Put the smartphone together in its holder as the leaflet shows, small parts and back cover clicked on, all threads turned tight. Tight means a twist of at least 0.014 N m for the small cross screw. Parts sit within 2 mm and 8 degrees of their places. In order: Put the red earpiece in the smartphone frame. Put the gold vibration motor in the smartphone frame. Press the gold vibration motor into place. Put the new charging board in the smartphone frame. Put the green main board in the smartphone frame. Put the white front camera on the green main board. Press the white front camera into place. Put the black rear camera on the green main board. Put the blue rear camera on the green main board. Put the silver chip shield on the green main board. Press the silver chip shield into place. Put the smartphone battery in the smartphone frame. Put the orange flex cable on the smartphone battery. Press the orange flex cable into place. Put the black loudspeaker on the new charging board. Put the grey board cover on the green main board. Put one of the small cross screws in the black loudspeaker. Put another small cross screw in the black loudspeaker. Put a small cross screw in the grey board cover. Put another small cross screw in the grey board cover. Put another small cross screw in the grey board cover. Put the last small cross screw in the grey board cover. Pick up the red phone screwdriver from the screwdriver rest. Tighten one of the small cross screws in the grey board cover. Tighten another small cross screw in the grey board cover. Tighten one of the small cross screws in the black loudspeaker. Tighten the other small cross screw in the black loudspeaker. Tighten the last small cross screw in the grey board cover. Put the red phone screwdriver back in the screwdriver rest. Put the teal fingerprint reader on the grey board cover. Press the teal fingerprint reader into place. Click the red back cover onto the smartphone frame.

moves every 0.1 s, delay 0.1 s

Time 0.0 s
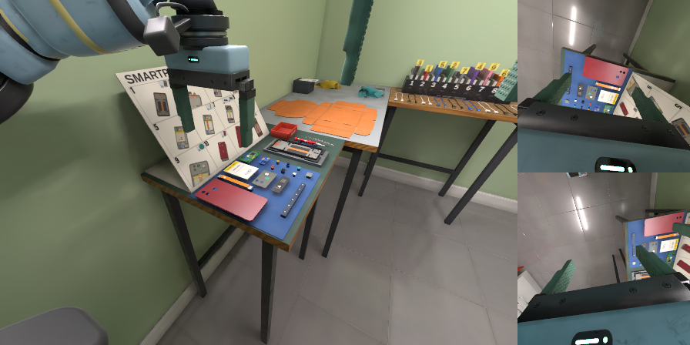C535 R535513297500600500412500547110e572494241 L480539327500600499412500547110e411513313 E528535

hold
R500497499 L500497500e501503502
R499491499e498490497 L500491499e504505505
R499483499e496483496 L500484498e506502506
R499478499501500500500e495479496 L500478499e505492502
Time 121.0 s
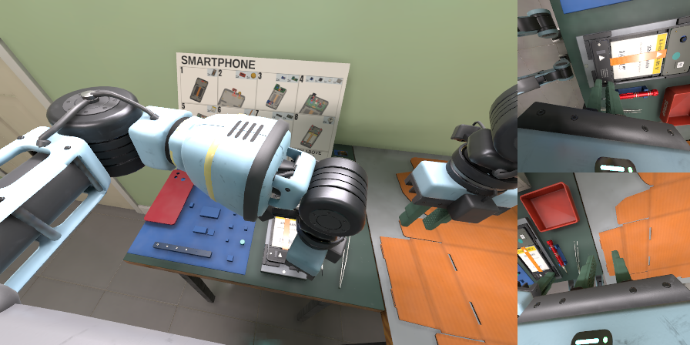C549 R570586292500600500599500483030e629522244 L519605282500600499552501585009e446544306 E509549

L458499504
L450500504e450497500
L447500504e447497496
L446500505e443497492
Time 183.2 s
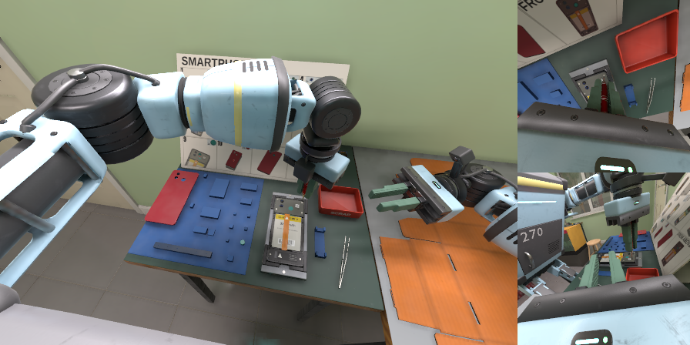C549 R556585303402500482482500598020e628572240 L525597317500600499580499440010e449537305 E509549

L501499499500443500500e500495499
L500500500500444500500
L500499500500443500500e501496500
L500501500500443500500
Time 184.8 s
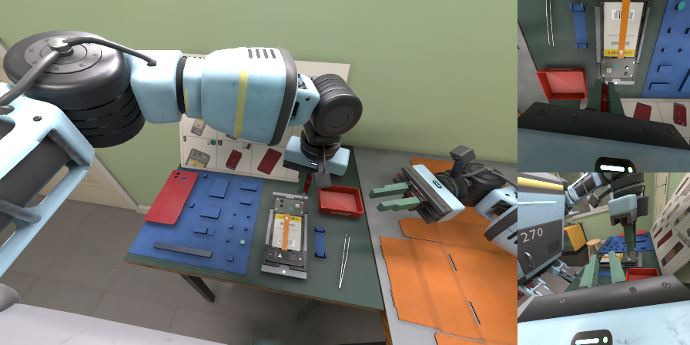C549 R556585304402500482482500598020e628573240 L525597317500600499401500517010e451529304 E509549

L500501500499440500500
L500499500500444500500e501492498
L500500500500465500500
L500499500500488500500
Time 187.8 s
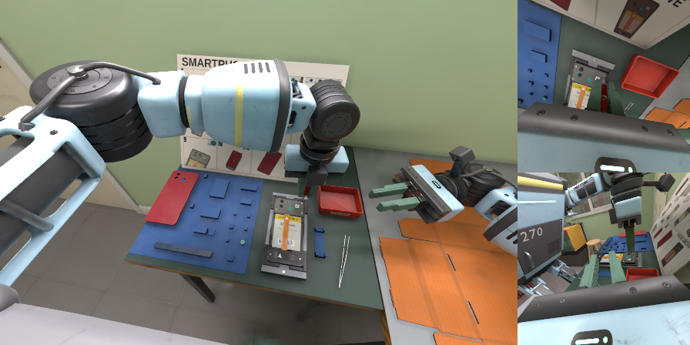C548 R556585304402500482482500598020e628573240 L525599317500600499599500485010e449537305 E509549

L500504500500558500500e500506501
L500504500500558500500e500503500
L500502500499545500500
L500499499499522500500
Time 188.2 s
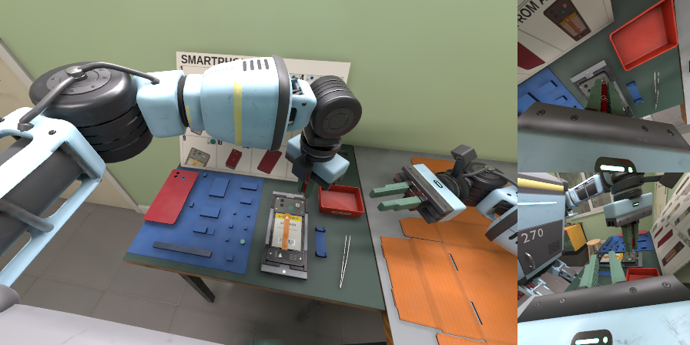C549 R556584303402500482482500598020e628572240 L525598317500600499546499411010e449538305 E509549

L500497499500493500500
L500497500500466500500
L500499500500449500500e501497500
L500500500500444500500
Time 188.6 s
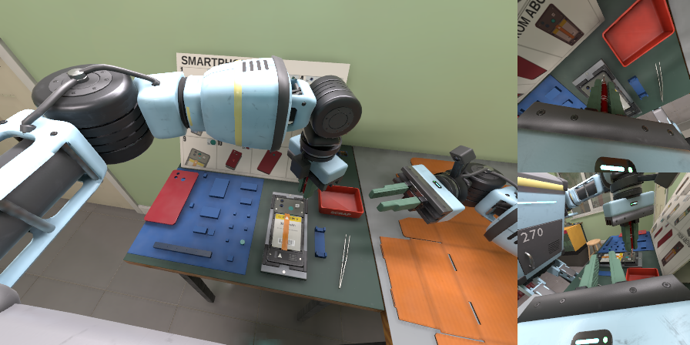C549 R556585303402500482482500598020e628572240 L525597317500600499557499418010e449538305 E509549

L500499499500443500500e500496500
L500499499500443500500
L500500500500443501500e502494499
L500500500500443501500
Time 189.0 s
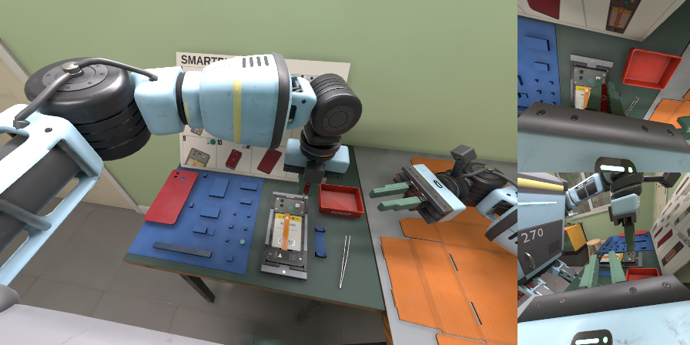C549 R556584303402500482482500598020e628572239 L525596316500600499599500489010e449536305 E509549

L501500500500443500500
L501500500500443500500e501494499
L500499501500443500500
L500499500500442500500
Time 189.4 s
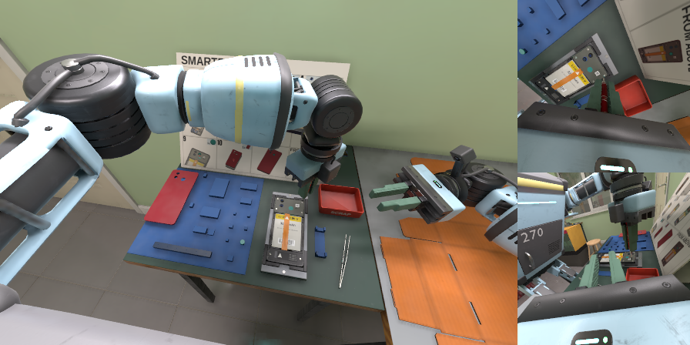C549 R556584303402500482482500598020e628572240 L525597316500600498573501568010e450534305 E509549

L500501500500441500500e501497500
L501500501500440500500
L500499500500440500500e503493499
L500498500500441500500
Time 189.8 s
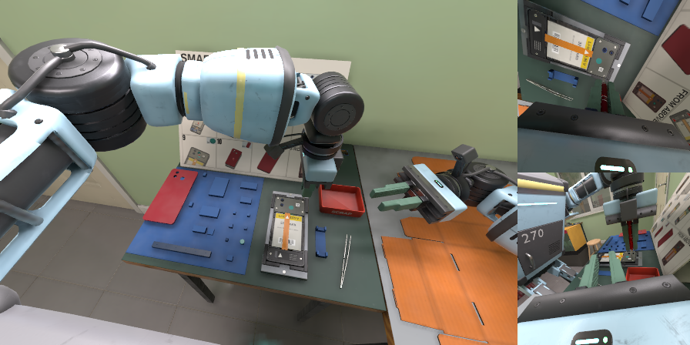C549 R556583303402500482482500598020e628572239 L525595316500600499494501600010e450531304 E509549

L500500500500441500500e503494499
L500502501499440500500
L500499501500440500500e501492499
L499499500500440500500
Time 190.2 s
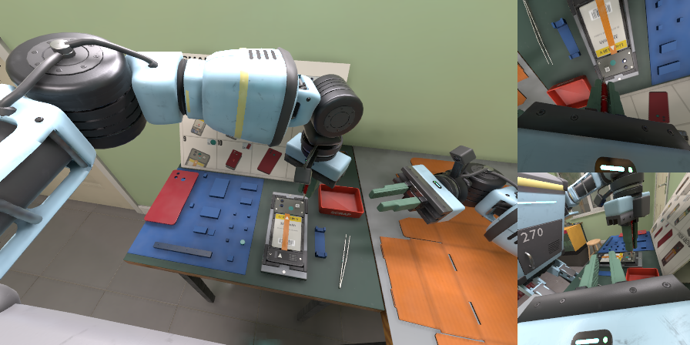C549 R556585303402500482482500598020e628572240 L525597317500600498412501548010e451529304 E509549

Re501499500 L500499500500440500500e502490498
L500501500500440500500
L500499501500444500500e501492498
L499499500500465500500
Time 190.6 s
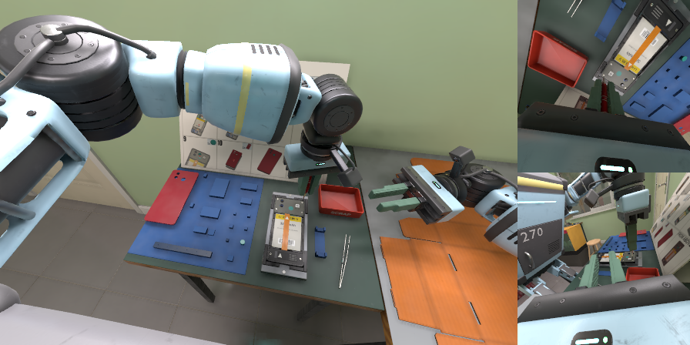C549 R556585303402500482482500598020e628572240 L525597317500600499404500472010e451526303 E509549

L499500500500487500500
L500500500
hold
L500500500
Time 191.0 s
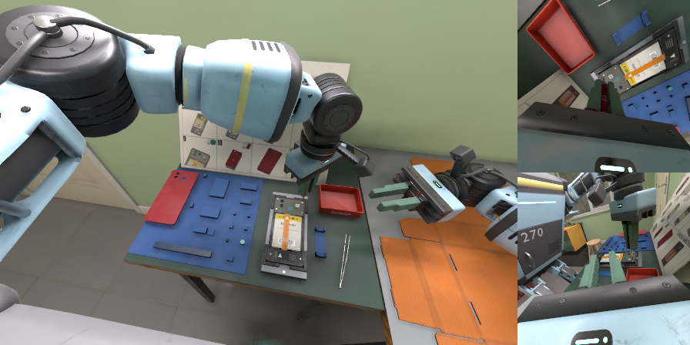C549 R556584303402500482482500598020e628572240 L525596317500600499417499444010e451525303 E509549

L500504500
L500508500500505500500
L500507500500525500500
L501504500500547500500e499506501
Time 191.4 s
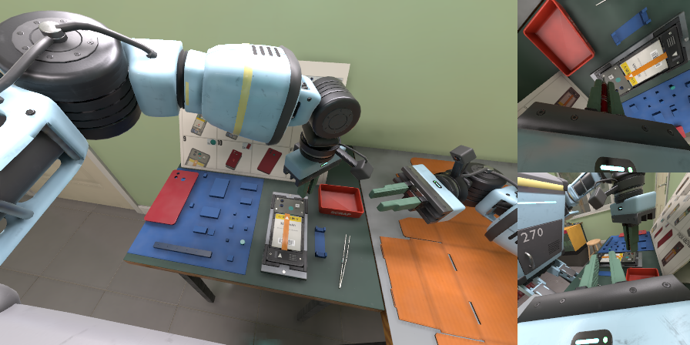C549 R556584303402500482482500598020e628572240 L525598317500600499413499450010e451526303 E509549

L501504500500558500500e500508502
L501504499500560500500e499508501
L500504499500560500500e498510502
L500504499499561500500e500510502
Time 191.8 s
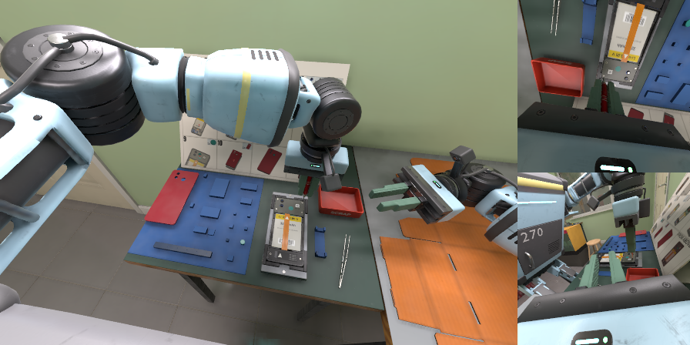C549 R556585303402500482482500598020e628572240 L525598317500600499405500531010e451529304 E509549

L500504499499561500500e498507501
Re500501499 L500504499499561500500e499507501
L500504498500561500500e499507501
L500504498500560500500e499508501
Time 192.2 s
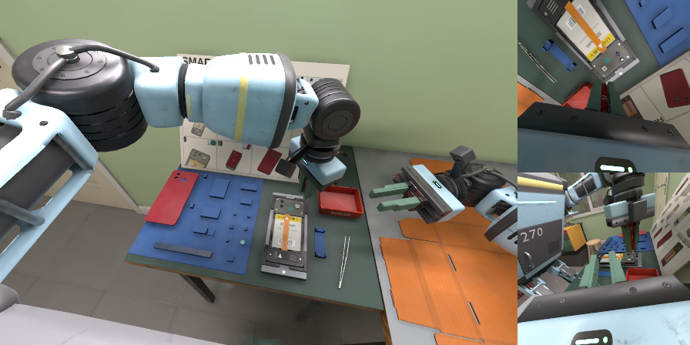C549 R556585303402500482482500598020e628572240 L525598317501600499476501597010e450532304 E509549

L499504499500560501500e500508501
L499504499500561501500e500508501
L499504499500561500500e498506501
L499504500499560500500e500507501
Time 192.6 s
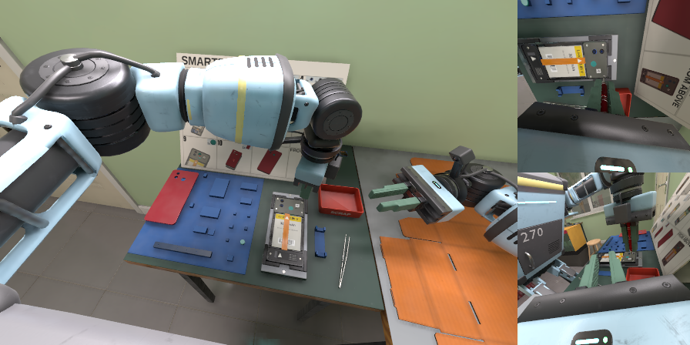C549 R556585303402500482482500598020e628572240 L525598316500600499552501585010e450534305 E509549

L499504500499559500500e500507501
L499504500500559500500e499507501
L499504500500558500500e500506501
L499504500500557500500e500506501
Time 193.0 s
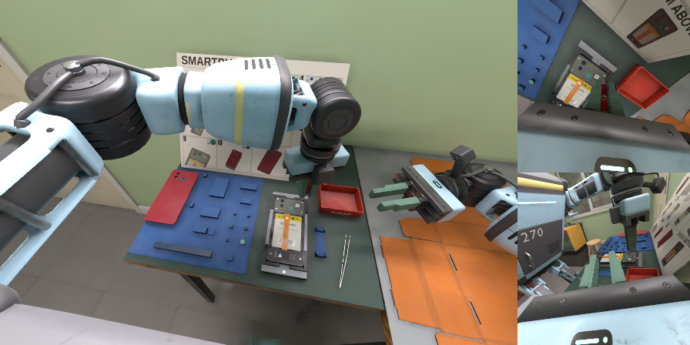C549 R556584303402500482482500598020e628572240 L525598316500600499599500515010e450536305 E509549

L499504500500558500500e499503500
L500504500500558500500
L500504500500557500500
L500504500499557500500
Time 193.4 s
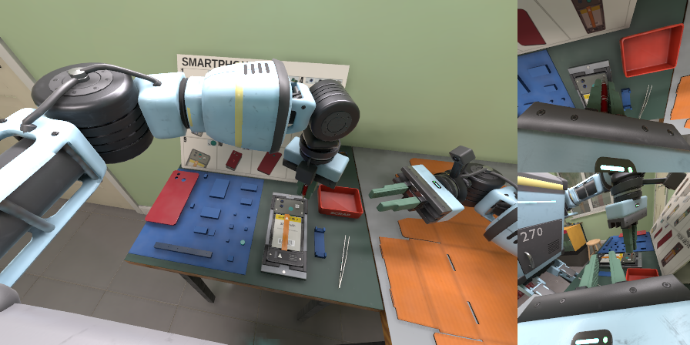C549 R556585304402500482482500598020e628573240 L525599317500600499569500428010e450538305 E509549

L500502500499543500500e498501500
L500499499499520500500
L500497499500491500500
L500497500500463500500
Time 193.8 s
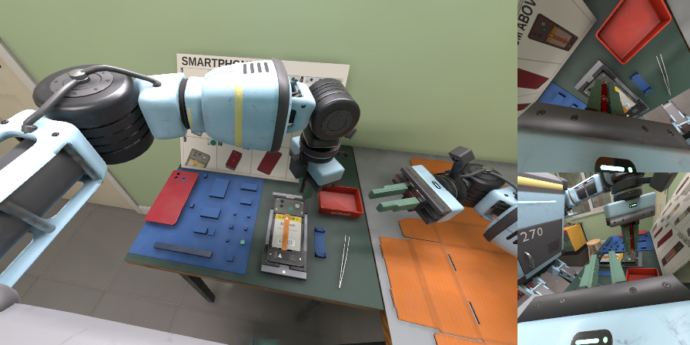C549 R556585303402500482482500598020e628572240 L525598317500600498539498408010e449538305 E509549

L500499500500448500500e500496500
L500500500500444500500
L500499499500443501500
L500499500500443501500e501495499
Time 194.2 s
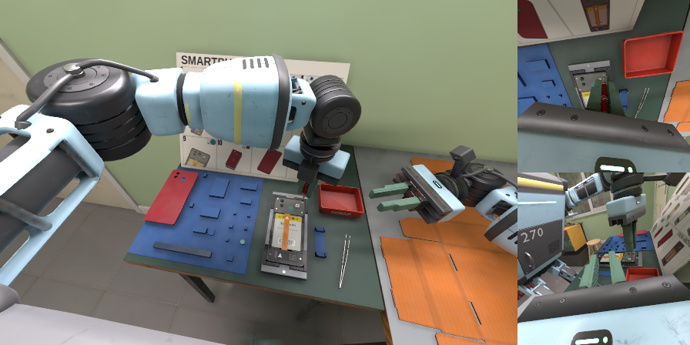C549 R556584303402500482482500598020e628572240 L525597316500600498595499470010e449536305 E509549

L500500500500443500500
L501500500500443500500e500494499
L501500500500442500500
L501499500500441501500
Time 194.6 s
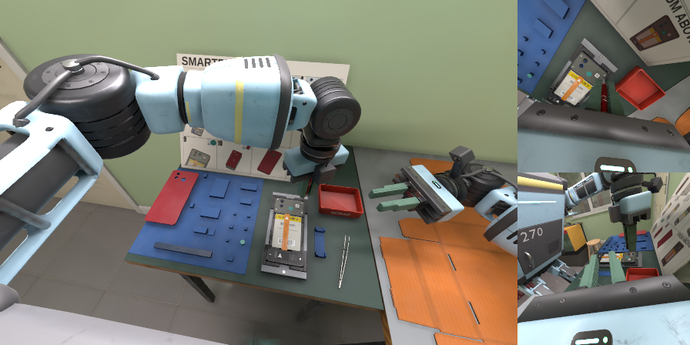C549 R556585304402500482482500598020e628572240 L525598317500600499585501553010e450535305 E509549

L500500500500441500500e501496500
L500500500500441500500
L500499501500440500500e501493499
L500498501500440500500
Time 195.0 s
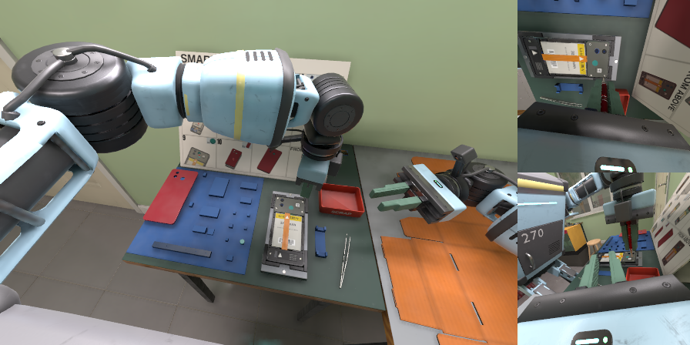C549 R556584303402500482482500598020e628572239 L525596316500600498523501597010e450532304 E509549

L500500500500440500500e501494499
L500501500500440500500
L500499501500440500500e502493499
L500500500500440500500
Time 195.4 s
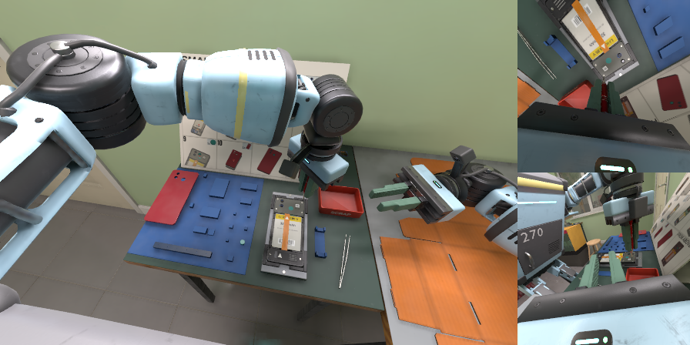C549 R556585303402500482482500598020e628572240 L525597317500600499438501579010e450531304 E509549

Re500500501 L500500500500440500500e502491498
L500500500499441500500
L500499501500441500500e501492498
L500499501500440500500e502489497
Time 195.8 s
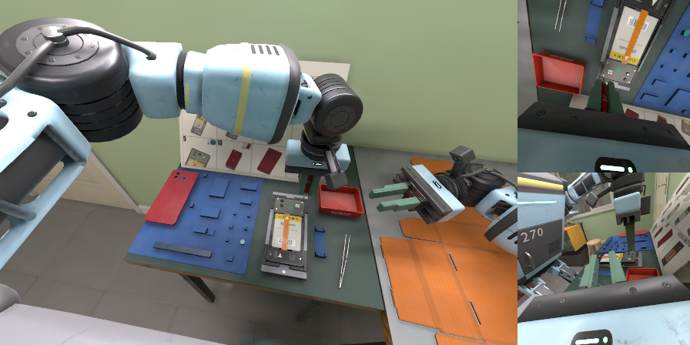C549 R556585303402500482482500598020e628572240 L525597317500600498401500490010e451527303 E509549

L500499500500447500500
L499500500500470500500
L499500500
hold
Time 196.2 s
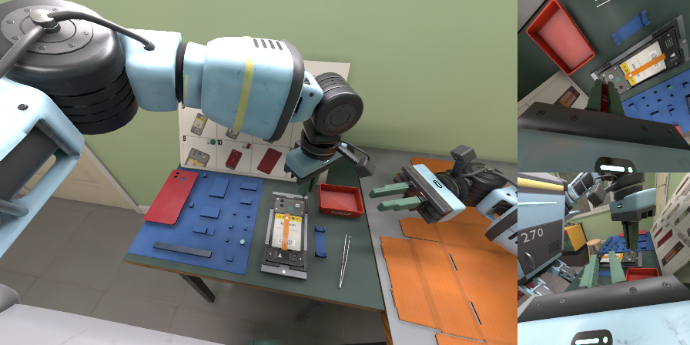C549 R556584303402500482482500598020e628572240 L525596317500600498417499444010e452524302 E509549

L500500500500500500500
hold
L500501500
L500505500
L500508500500508500500
L501505500500530500500
